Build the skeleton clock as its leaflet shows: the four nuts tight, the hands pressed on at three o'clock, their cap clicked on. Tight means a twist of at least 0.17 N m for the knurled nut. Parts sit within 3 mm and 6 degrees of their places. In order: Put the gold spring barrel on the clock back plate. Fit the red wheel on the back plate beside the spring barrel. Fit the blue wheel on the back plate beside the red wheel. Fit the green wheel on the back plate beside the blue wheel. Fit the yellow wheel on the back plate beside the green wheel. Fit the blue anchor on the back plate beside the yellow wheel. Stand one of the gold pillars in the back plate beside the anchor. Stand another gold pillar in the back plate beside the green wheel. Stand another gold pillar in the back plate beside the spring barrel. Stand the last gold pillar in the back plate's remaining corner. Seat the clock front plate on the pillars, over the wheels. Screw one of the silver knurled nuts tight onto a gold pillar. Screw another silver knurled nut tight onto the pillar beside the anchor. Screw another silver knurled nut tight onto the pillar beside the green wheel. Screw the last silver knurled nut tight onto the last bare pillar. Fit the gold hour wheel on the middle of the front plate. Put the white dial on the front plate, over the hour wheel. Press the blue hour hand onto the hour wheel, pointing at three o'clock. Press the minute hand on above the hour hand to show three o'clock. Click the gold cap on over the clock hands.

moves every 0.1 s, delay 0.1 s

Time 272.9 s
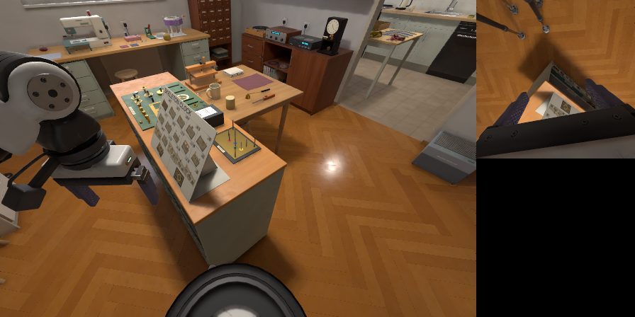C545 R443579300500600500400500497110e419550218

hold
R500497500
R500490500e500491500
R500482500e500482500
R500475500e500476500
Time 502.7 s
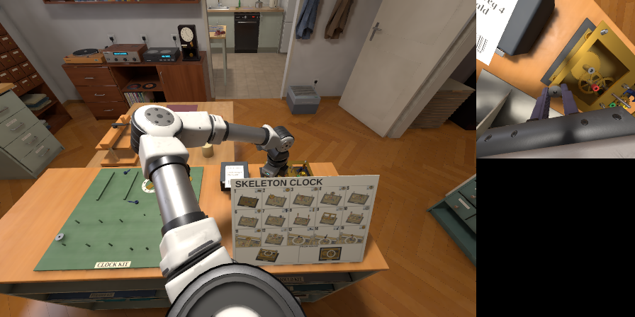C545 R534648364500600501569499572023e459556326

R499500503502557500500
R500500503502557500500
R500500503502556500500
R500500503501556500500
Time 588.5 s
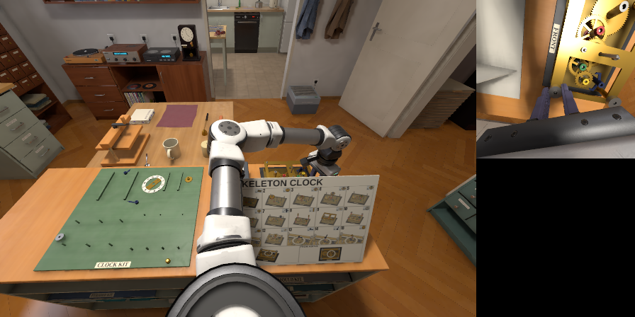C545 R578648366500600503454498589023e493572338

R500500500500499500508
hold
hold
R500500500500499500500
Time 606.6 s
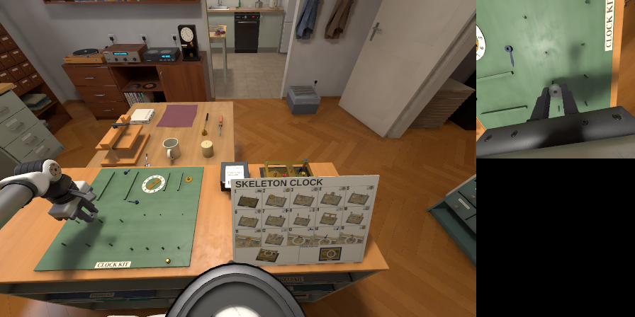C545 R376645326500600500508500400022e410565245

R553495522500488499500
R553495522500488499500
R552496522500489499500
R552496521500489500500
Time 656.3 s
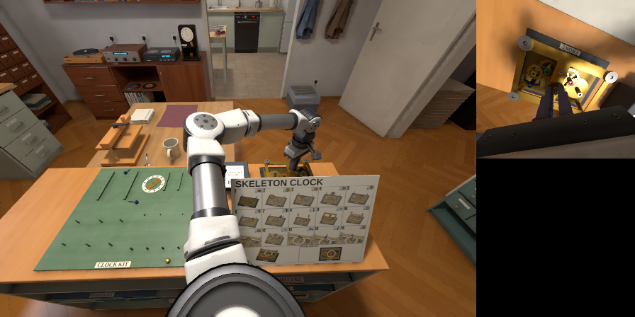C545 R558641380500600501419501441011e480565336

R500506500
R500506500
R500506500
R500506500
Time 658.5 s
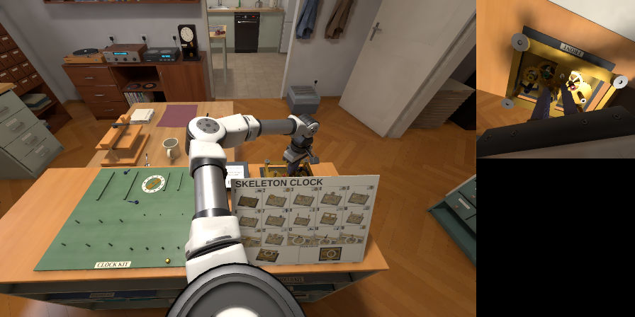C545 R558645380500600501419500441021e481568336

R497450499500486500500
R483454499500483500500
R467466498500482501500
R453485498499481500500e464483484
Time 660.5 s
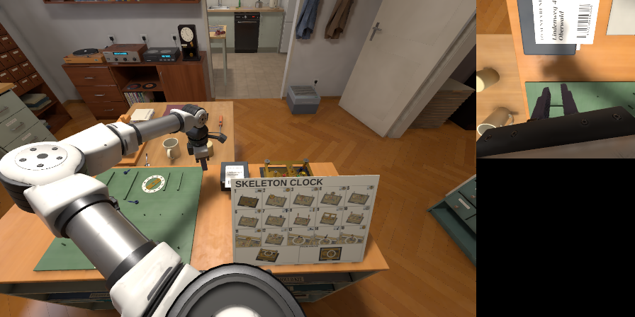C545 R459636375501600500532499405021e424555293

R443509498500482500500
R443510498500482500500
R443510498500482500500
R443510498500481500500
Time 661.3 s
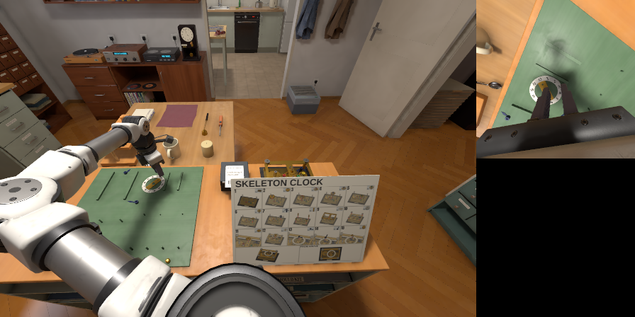C545 R415643373501600500573499431021e419562285

R481514500500492500500
R491510501500496500500
R496505500
R499501500
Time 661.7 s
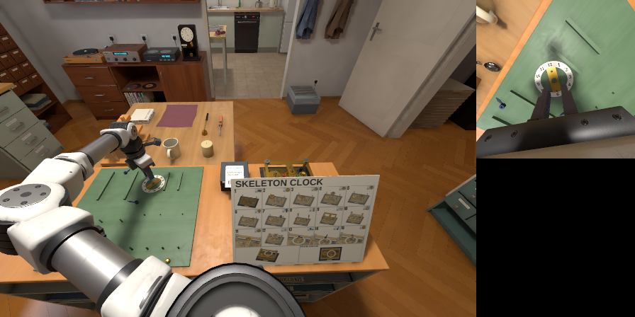C545 R405648372501600500581499441021e418567286

hold
hold
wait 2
R500509500500500501512
R500519501500500502500
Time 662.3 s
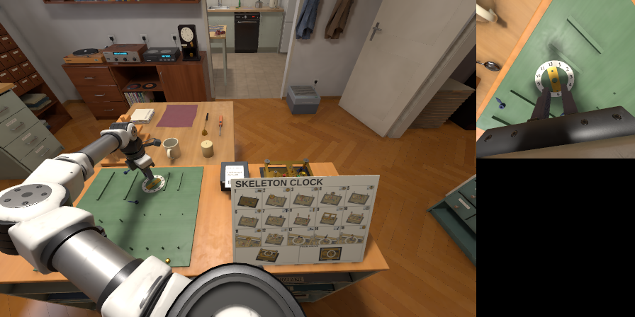C545 R405648372501600500581499441021e418567286

R500526502500500502500
R500525502
R499520500500500501500
R500514500
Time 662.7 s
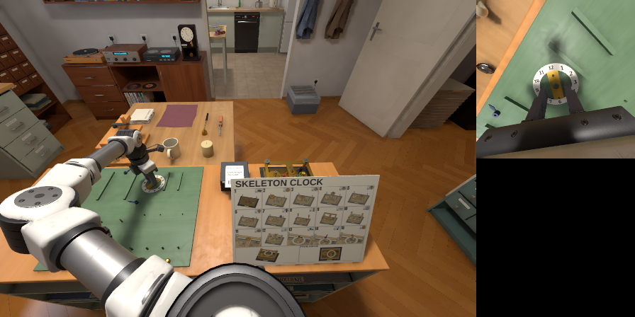C545 R405657373498600500581501441033e419571288

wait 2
R500500500
hold
R500500500500500500467
hold
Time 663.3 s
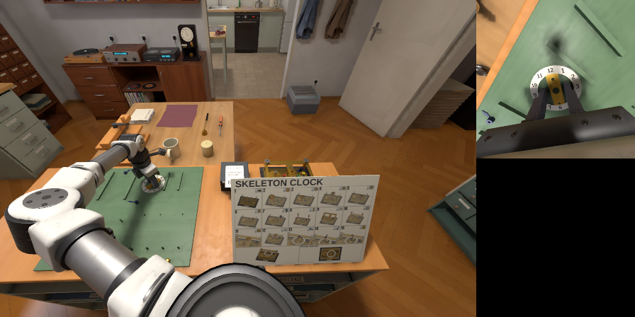C545 R405661373498600500581502441033e419573288

hold
hold
hold
hold
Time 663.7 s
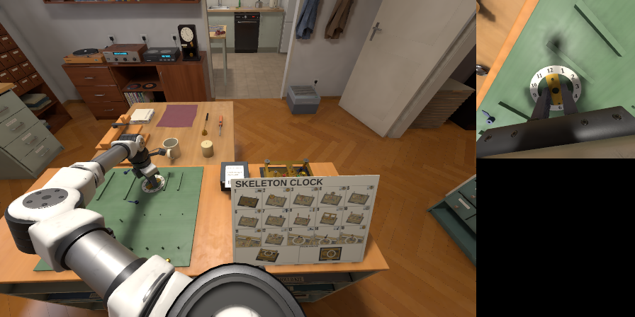C545 R405661373498600500581502441021e419573288

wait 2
R501487500500499500500
R503472500
R514459501500497500500
R527458501500494500500
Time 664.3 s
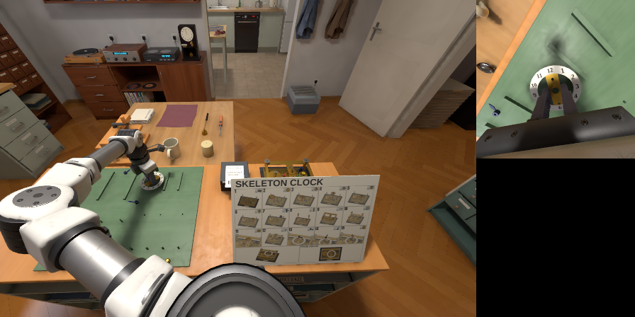C545 R407651373498600500582502443021e419567287

R541466501499493500500
R550477502499493500500e507474503
R557488502500494499500
R558493502500493499500
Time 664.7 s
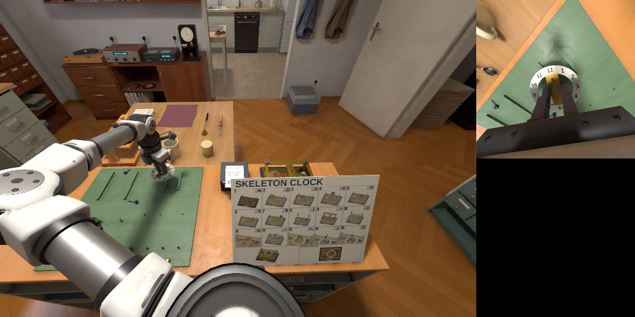C545 R424641374497600500587502450021e420559287

R559495502500493499500
R559495502500493500500
R559495502500494500500
R558495502500494500500
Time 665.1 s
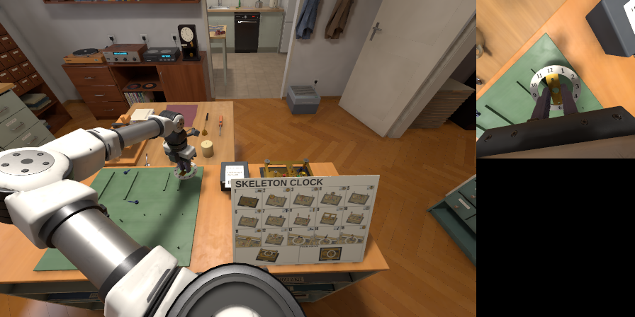C545 R451639375498600500592502460021e426552293

R558495502500493499500
R559495502500493499500
R559495502500493500500
R558495502500494500500
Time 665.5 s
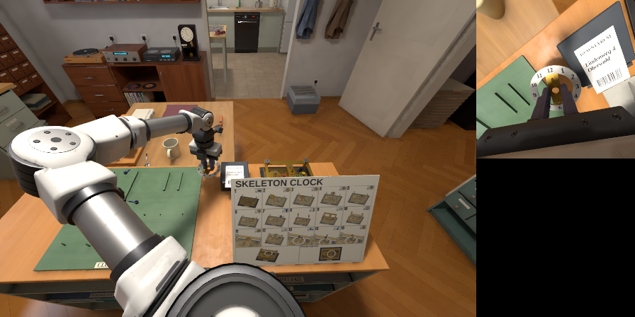C545 R473637376499600500595501468021e431550300

R558496502500494499500
R558496503500493499500
R558495502500493500500e524510527
R558495502500493500500e525513527
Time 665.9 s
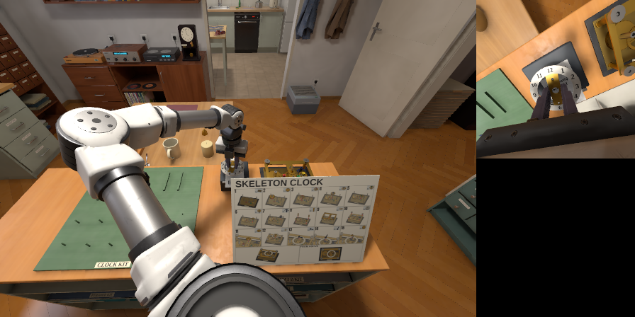C545 R500636377499600500598501479021e443549313

R558496502500494500500
R558495503500494500500
R558495503500493500500
R558495502501493499500
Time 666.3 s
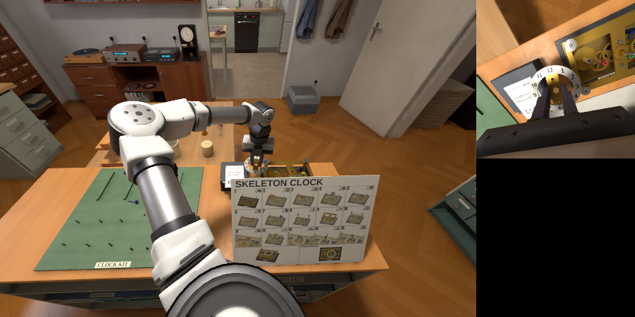C545 R521634378499600500599501487021e453551321

R558496502501493499500
R557496502500494500500
R554497502500494500500
R547500502501495500500
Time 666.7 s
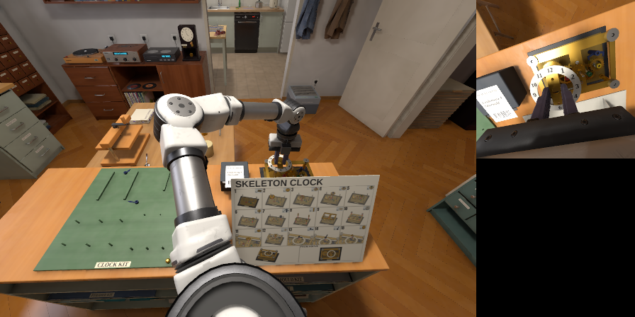C545 R545632379499600500600501496021e470551330

R533506502501496500500
R519511501500497500500
R508509500
R503505500
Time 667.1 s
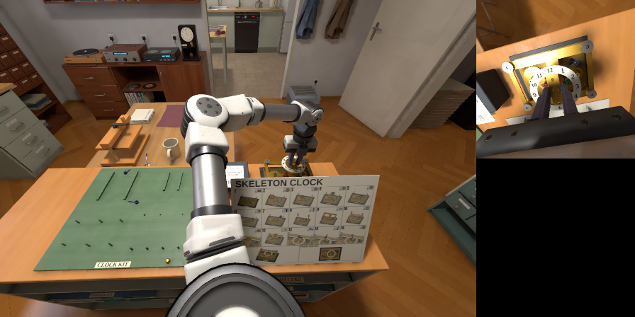C545 R557636379499600500600501502021e483555334

hold
hold
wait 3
R500501500
R500503500
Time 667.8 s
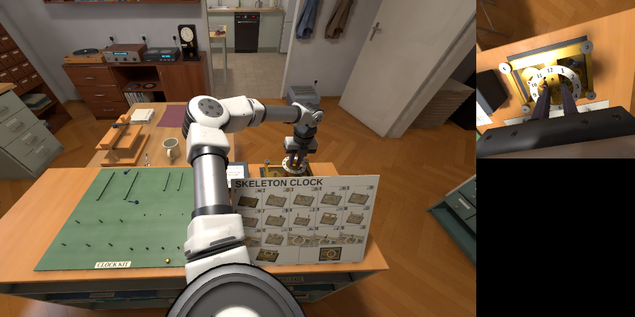C545 R558636380500600501600500502021e483555334

R499505501
R499505501
R500506500
R500506499
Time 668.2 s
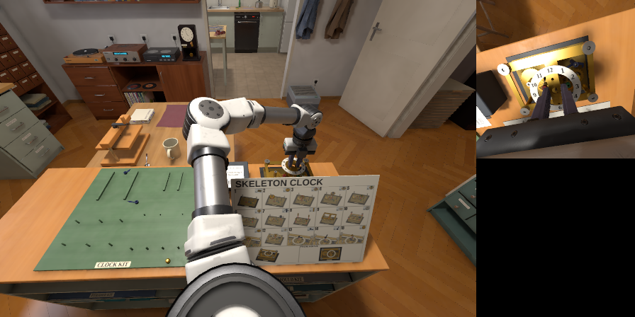C545 R557638380500600501600500502021e483556334

R500506499
R500506500
R500506500
R500506500
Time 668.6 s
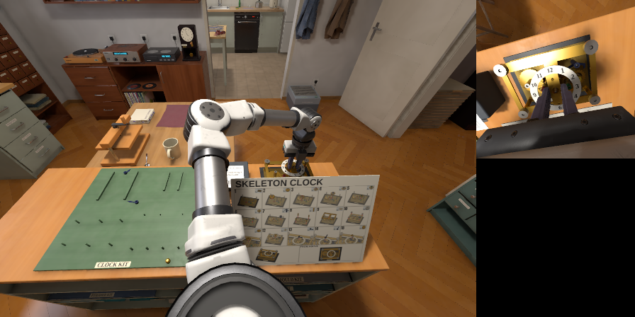C545 R557641380500600501600500502021e483557335

R500505500
R500505500
R500505500
R500506500
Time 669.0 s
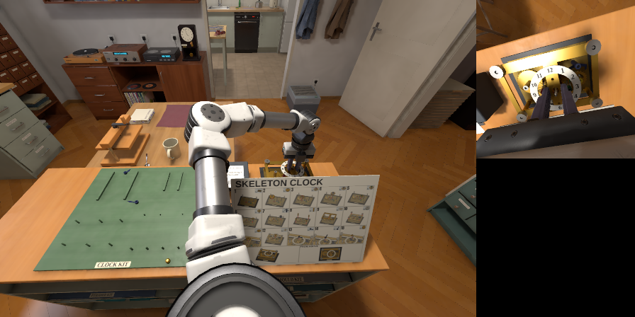C545 R557643380500600501600500502021e483558335

R500506500
R500506500
R500505500
R500503500
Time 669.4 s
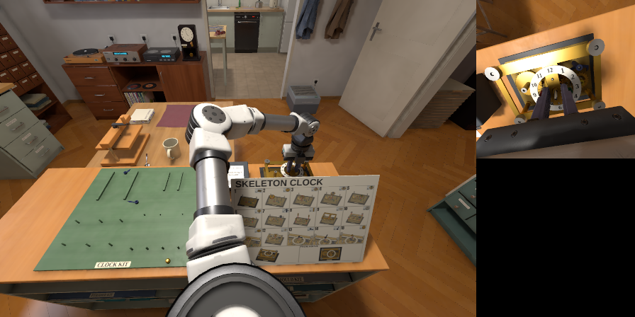C545 R557646380500600501600500502021e484560335

hold
hold
R500501500500500500510
hold
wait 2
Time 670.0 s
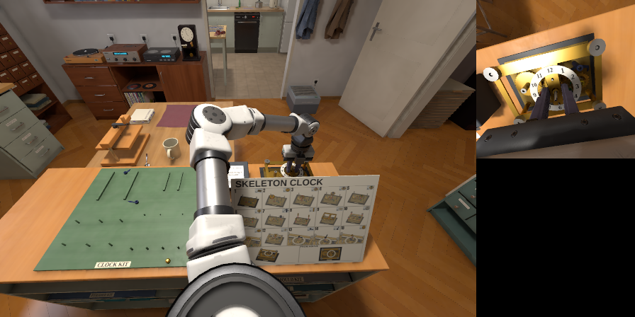C545 R557646380500600501600500502031e484560336

hold
hold
R500487500
R500473500
R500467500
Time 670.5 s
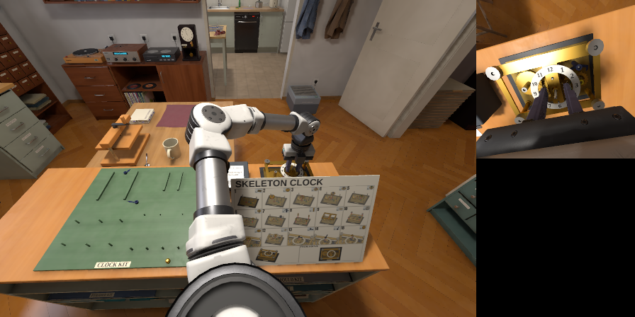C545 R558643380500600501600500502031e484559335

R500471500
R500483500500500500500
R500493501
hold
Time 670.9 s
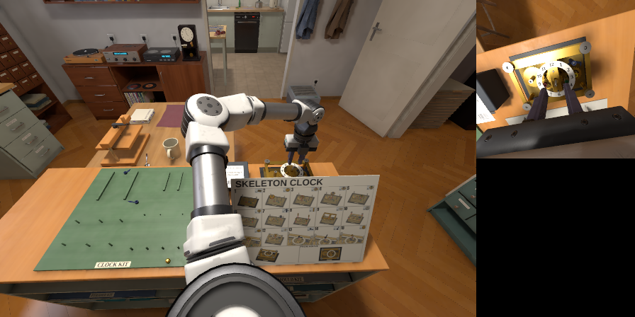C545 R557633380500600501600500502031e483554334

R500500500
hold
B500504500
B501512501
B502521501
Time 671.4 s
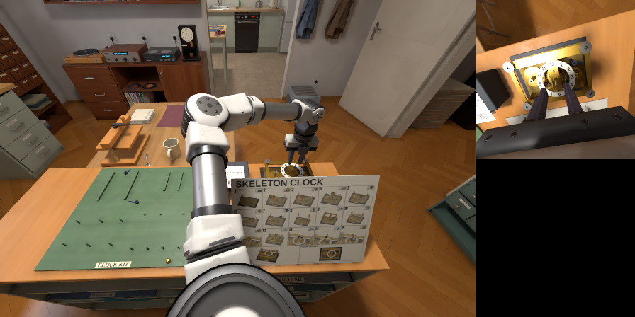C545 R557633380500600501600500502031e483553334

B503529501
B503535502
B503538502
B503539502
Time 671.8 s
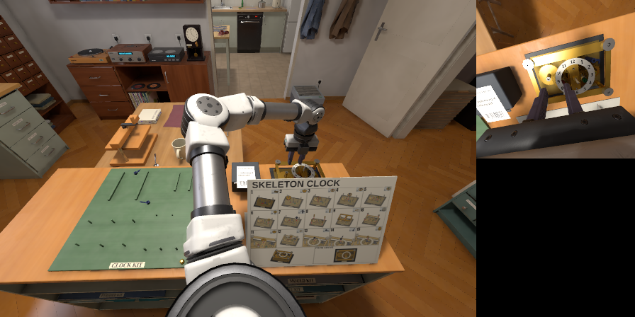C545 R557633380500600501600500502031e485553334

B503538502
B503536502
B503530501
B502523501
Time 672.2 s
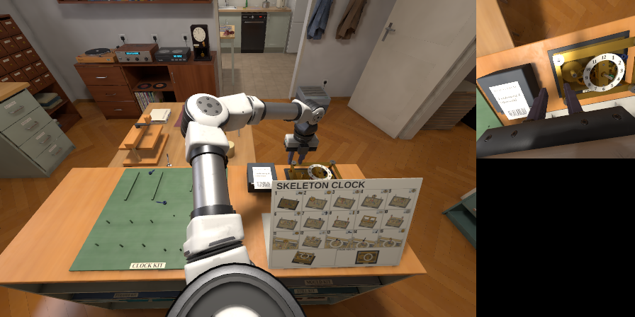C545 R558633380500600501600500502031e484553334

B501515501
hold
hold
hold
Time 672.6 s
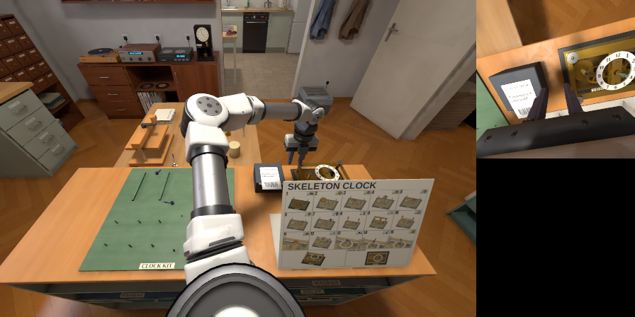C545 R558633380500600501600500502031e483554334

hold
hold
hold
hold
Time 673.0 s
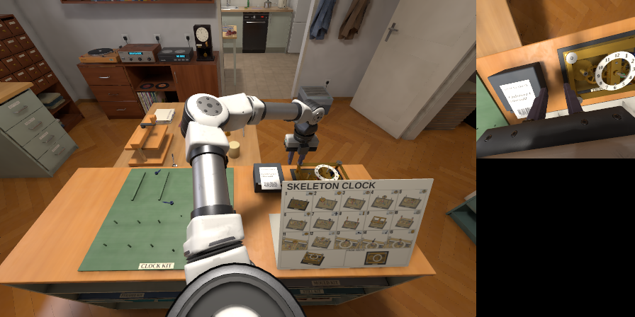C545 R558633380500600501600500502031e483554334

hold
R490494500500500500495
R479489501
R464493502
R453501503
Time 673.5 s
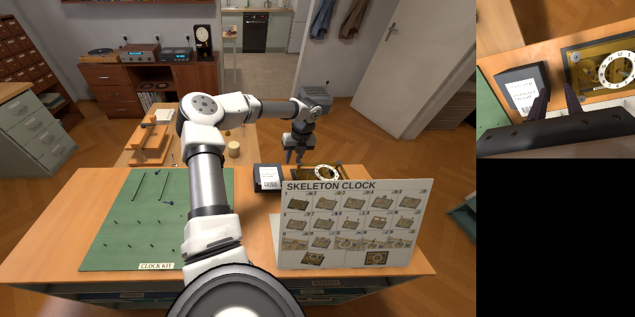C545 R553631380500600501600500502027e479552333

R446506503
R445506503500501500500
R445506503
R445506503
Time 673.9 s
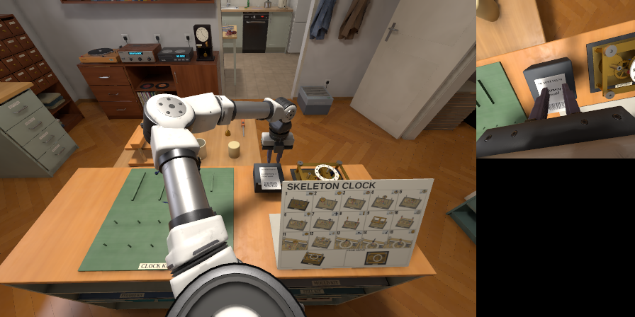C545 R533632381500600501600500502026e464551327

R445507503
R445507503
R445507503
R445507503
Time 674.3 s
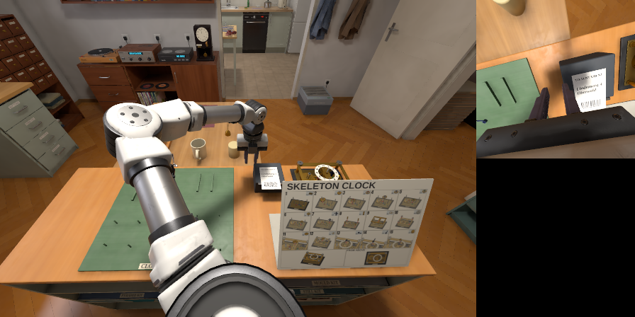C545 R510635382500600501600500501026e450551319

R445507503500501499500
R445506503
R445506504
R445507504
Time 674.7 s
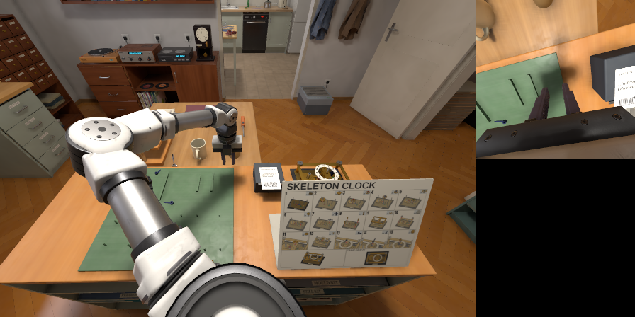C545 R484638383500600501600500500026e437554309

R445507503
R445507503
R445507503
R445507503
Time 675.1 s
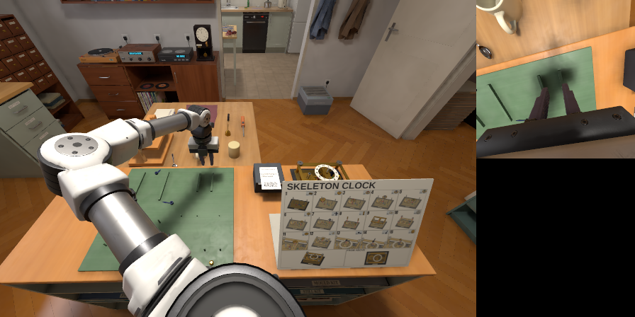C545 R464641384500600501600500500026e431557304

R445507504500501500500
R445506504
R445507503
R445507503
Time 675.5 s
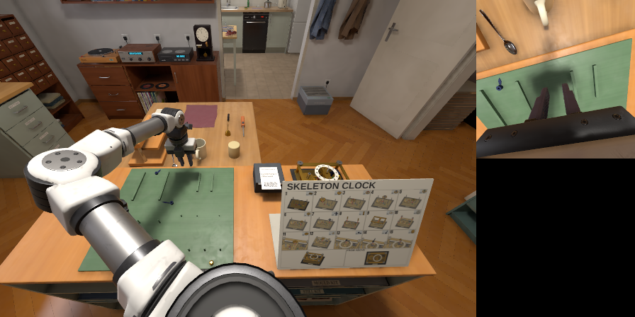C545 R438644386500600500600500499026e426563299

R445507503
R446507504
R451508503
R457509502
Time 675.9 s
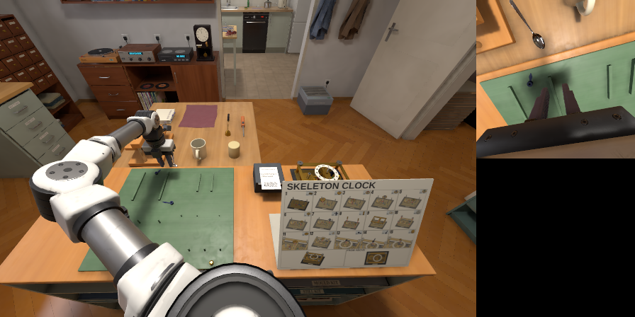C545 R418646387500600500600500499026e426567299

R470511502
R482512502
R492510501500501500500
R496505501
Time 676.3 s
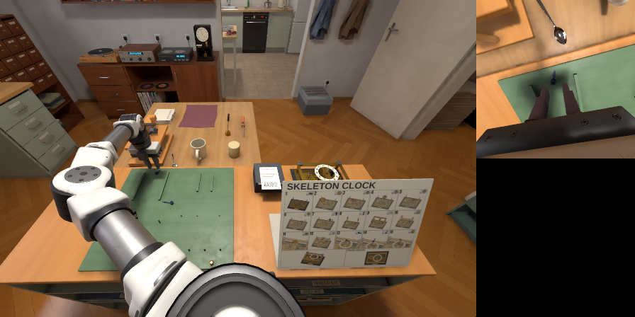C545 R404651387500600500600500499026e427574302

hold
hold
hold
hold
hold
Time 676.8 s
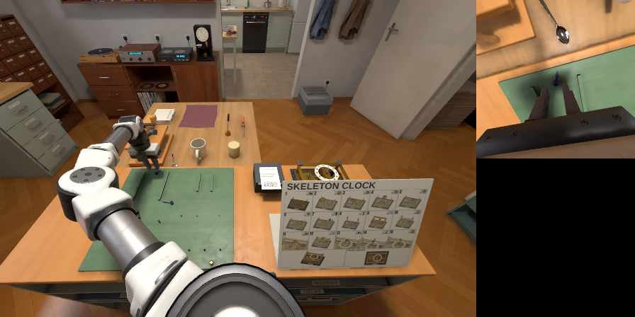C545 R404651388500600500600500498026e428574302

R500511499
R501520499
R501523500
R501517501
